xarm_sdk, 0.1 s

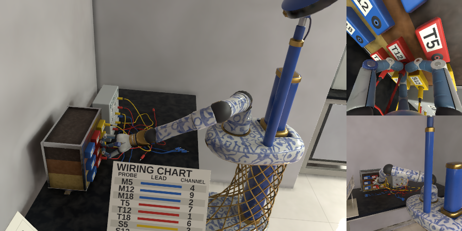R 772 150 120, 93 -17 -33, 0 -88 47, 8, tips 0 -11 130, 9 5 126, -14 4 131. Base. Camera 678 1334 990, -17 -85 -50, -99 15 7
arm.set_servo_cartesian([771.7, 150.2, 119.7, 125.2, -54.9, 49.6])
arm.set_gripper_position(49)
arm.move_thumb(0.0, -11.2, 130.1)
arm.move_index(9.1, 5.4, 126.1)
arm.move_middle(-14.0, 4.1, 131.2)
base.move(0.0, 0.0, 0.0)

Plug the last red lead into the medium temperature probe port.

arm.set_servo_cartesian([772.1, 150.4, 116.4, 125.4, -54.8, 49.5])
arm.set_gripper_position(50)
arm.move_thumb(0.0, -12.2, 130.1)
arm.move_index(10.6, 6.0, 128.6)
arm.move_middle(-13.0, 4.7, 131.2)
base.move(0.6, 0.0, -0.1)
